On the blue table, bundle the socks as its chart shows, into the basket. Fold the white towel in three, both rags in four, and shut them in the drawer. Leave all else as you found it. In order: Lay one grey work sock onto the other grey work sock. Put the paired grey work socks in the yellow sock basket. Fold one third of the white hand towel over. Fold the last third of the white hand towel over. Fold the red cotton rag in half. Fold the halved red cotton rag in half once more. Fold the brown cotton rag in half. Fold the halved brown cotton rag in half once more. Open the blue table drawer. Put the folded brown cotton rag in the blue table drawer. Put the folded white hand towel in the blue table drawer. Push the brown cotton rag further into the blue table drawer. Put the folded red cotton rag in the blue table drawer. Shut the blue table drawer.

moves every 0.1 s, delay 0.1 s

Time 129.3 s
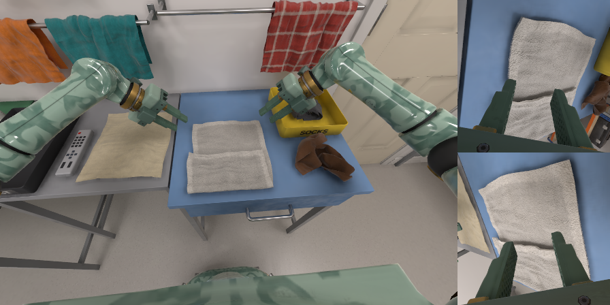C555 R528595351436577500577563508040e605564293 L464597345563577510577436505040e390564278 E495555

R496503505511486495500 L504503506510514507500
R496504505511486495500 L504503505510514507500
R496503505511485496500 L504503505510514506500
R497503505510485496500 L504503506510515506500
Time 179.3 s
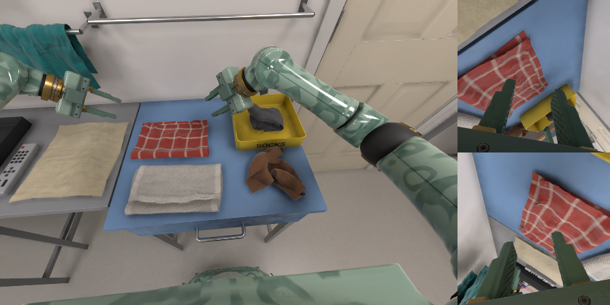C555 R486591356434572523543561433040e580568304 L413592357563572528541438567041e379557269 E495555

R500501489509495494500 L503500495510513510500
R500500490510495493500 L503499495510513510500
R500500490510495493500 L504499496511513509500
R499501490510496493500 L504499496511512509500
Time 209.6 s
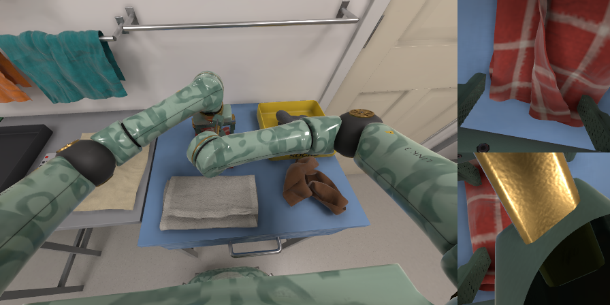C555 R491617330499584555599495509101e562564308 L488616354503597524401505491102e431570294 E495555

L496495504500500499490
L502497503
L508500501
L511501500
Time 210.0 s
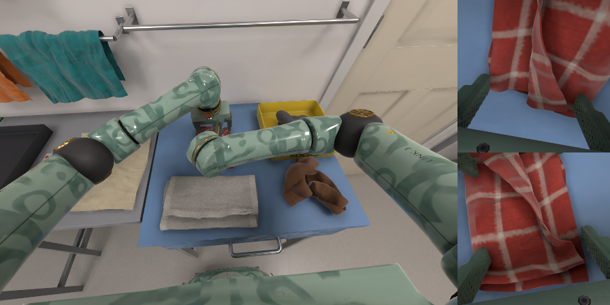C555 R491617330499584555599495509102e562564308 L488615355504597524401506491092e432569295 E495555

L512500501501500499488
L513499501
L513499500500500499486
L513499500500500499500
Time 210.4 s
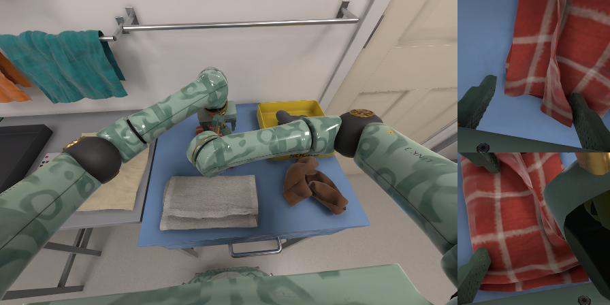C555 R491617330499584555599495509101e562564308 L493615356505597525401507491068e435569295 E495555

L512499501500500498487
L512498501
L513498501501500498489
L512498500501500498500
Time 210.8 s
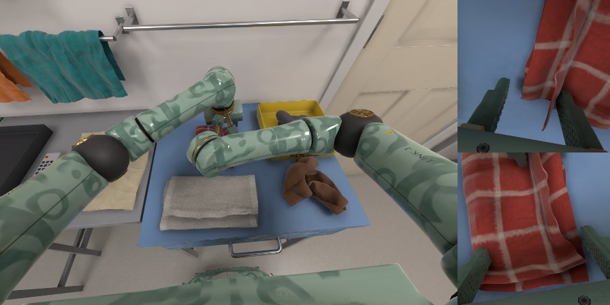C555 R491617330499584555599495509101e562564308 L498614356507597525401509491043e439568296 E495555

L511498500500500497500
L509498501500500497500
L507498500
hold
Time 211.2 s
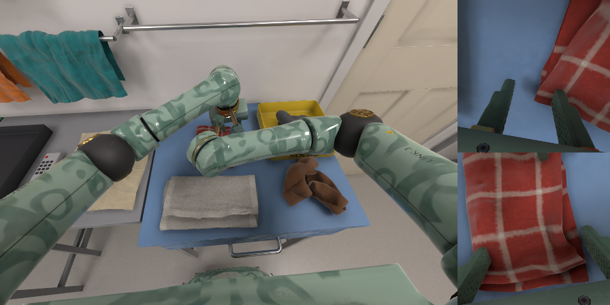C555 R490617330499584555599495509101e562564308 L503614356510596525401513491042e442568296 E495555

hold
L500499500
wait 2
R500491500 L502491500
R500483500 L503482500
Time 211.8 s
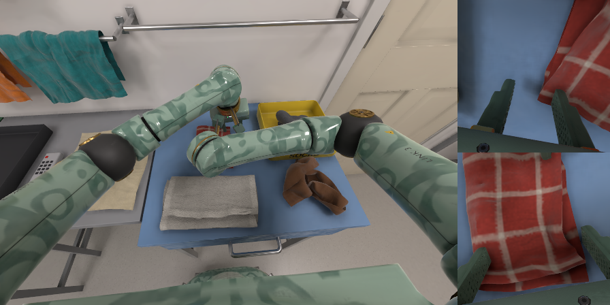C555 R491616330499584555599495509101e562564308 L503612357510596525401513491042e443567296 E495555

R500475500 L503475499500499499500
R501472499500499500500 L500473499500498499500
R506473497499496501500 L491474498500494500500
R513476495498494501500 L480477496499489500500
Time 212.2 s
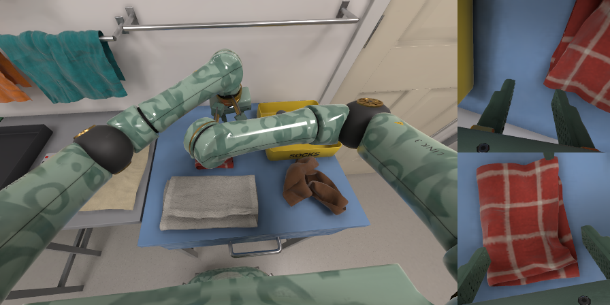C555 R491606330498584554599495510101e563559310 L503603356511596525402514489042e442564298 E495555

R521479493497493501500 L468481492499486500500
R527482491497493502500 L458484490499486500500
R528485490498493502500 L455487489499486500500
R526488491498493501460 L458489489499485500508
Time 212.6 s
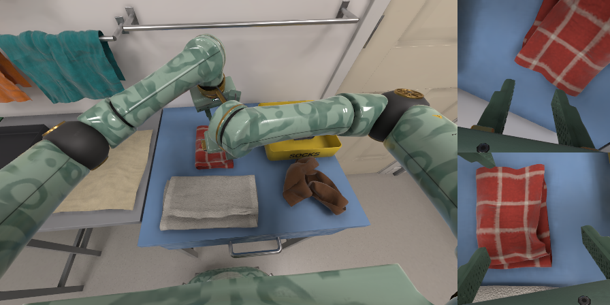C555 R502597326490586550598499522101e579554309 L487595353505596527406514468042e427561298 E495555

R520491493497493500460 L465491490498485498500
R516494494497493500469 L471493491497484495500
R512495495497493499500 L476495491497483493500
R511496494497493498500 L478495490498483493500
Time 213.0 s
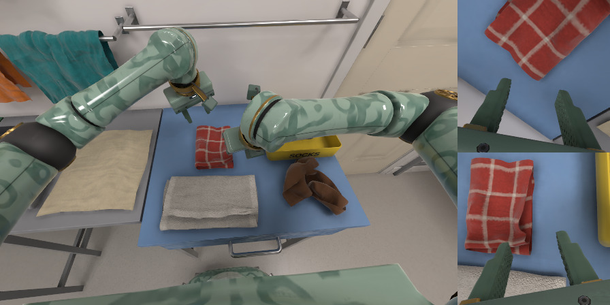C555 R508595324485587546595500531050e587553307 L475592349505597525415517450050e418560296 E495555

R510495495498493499500 L480495490498483493500
R509496495498493499500 L481496491497483493500
R509497495497493498500 L482496491497483492500
R508497495497493498500 L483496491498483492500
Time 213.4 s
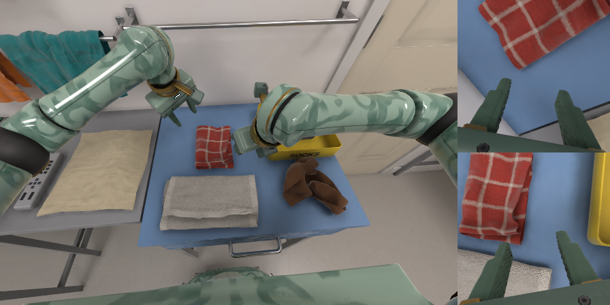C555 R513593322482590540591499542050e594551304 L466590345510597524435524428050e405559291 E495555

R507498495497493499500 L484496491498483493500
R508498496498493499500 L486497491498483493500
R508497497498493499500 L488497491498483492500
R507497498497493499500 L488497491498483492500
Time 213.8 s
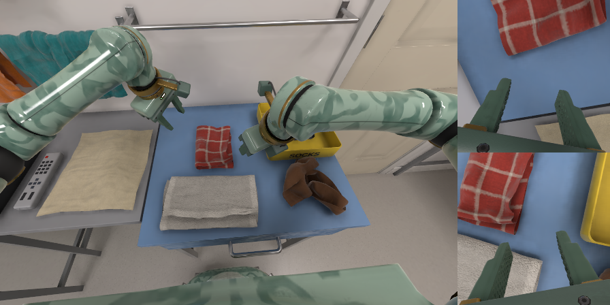C555 R516592320479591535586500551050e599551302 L460589341514596525458528414050e397558286 E495555

R507497498497492498500 L489497491498483493500
R507497499498493498500 L490497491497483493500e487501490
R508496499498493498500 L490497490496483493500
R508496499498493498500 L491497490495484494500
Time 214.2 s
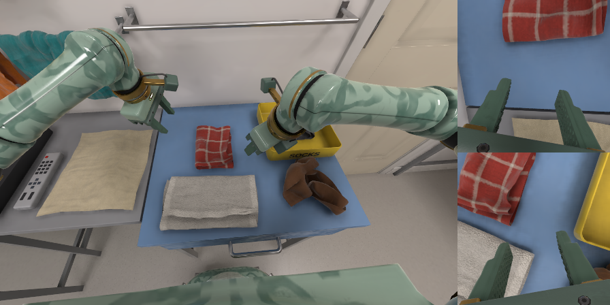C555 R518591320478593530581500559050e601550300 L456588338518595525481528406050e393558283 E495555

R508496500498493498500 L492497490495484494500
R508496500498493499500 L492497490495483494500
R507496499498493499500 L492497489494483494500
R507496499499493498500 L493497490494484494500
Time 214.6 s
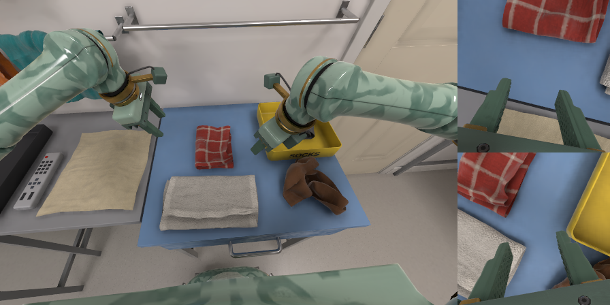C555 R522589320477594525574500567050e605549298 L453587334520595523507522403050e388557279 E495555

R507496500499493498500 L494498490495484493500
R508497499498492498500 L494498490495483493500
R507497499498492498500 L494498489494483494500
R507496499498493498500 L496498489494484494500
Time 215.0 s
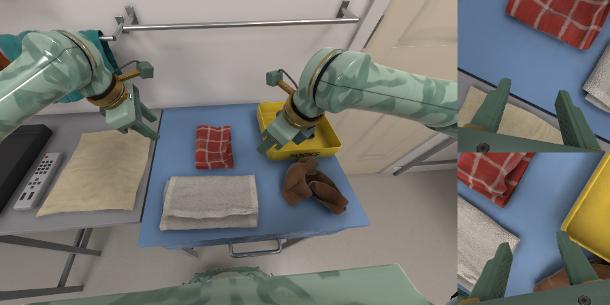C555 R525588320477595520565500576050e608547297 L450586329524595521535511407050e382554275 E495555

R507496500498494498500 L497498490495485494500
R506497499499494498500 L498498491496486495500
R504497499499495498500 L499499492496488496500
R503498499499496499500 L499499494497491497500
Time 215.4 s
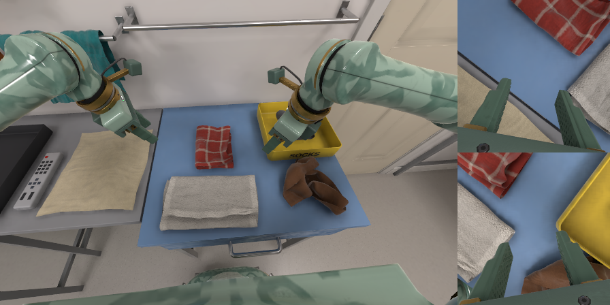C555 R528587319478596516559500581050e609546296 L449586326527594520553503415050e380553272 E495555

R502499500
hold
hold
hold
B499498500
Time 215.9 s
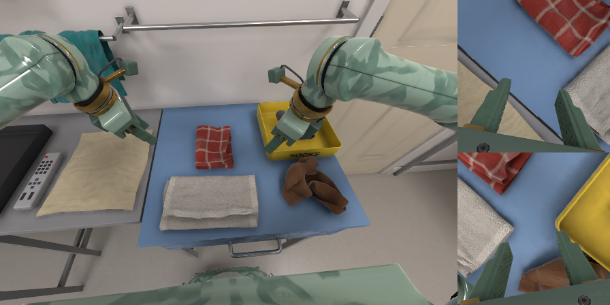C555 R528586320478597515557500582050e609546296 L449585325527594520557500418050e379553271 E495555

B497492500
B493483500
B489473500
B485465500
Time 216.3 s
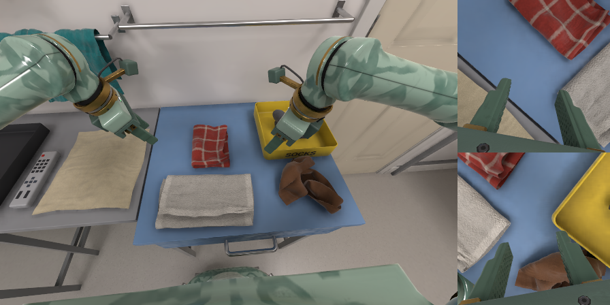C555 R528586319479597514557500582050e608546296 L449586325528594519557500418050e378553271 E495555

B483459500
B481454500
B480452500
B479451500
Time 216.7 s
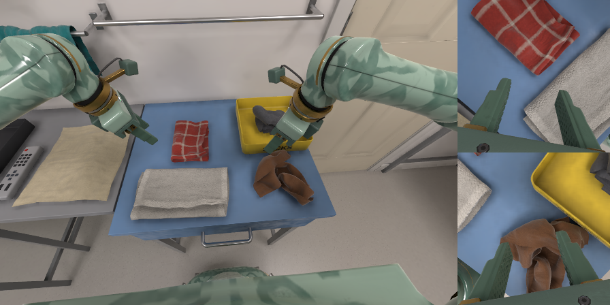C555 R528586320479597515557500582050e607546296 L449586325528594520557500418050e376553272 E495555

B480452499
B481456499
B484461500
B487468500
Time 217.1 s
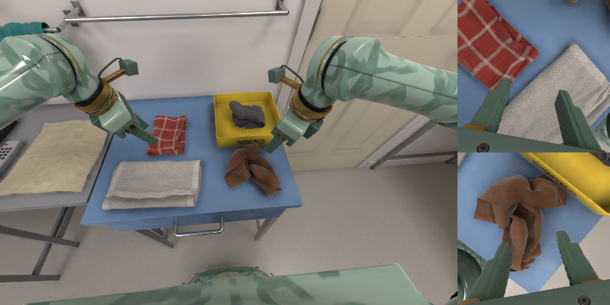C555 R528586320478597515557500582050e607546296 L448585325527594520557500418050e376553271 E495555

B490476500
B493485500
hold
hold
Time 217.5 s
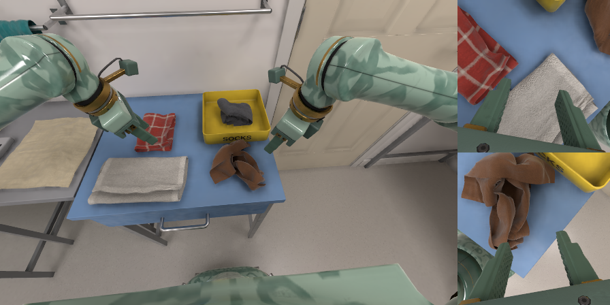C555 R528586320478596515557500582050e608546296 L448585325527594520557501418050e378553271 E495555

hold
hold
hold
R502499499500497500500 L503501498500497500493
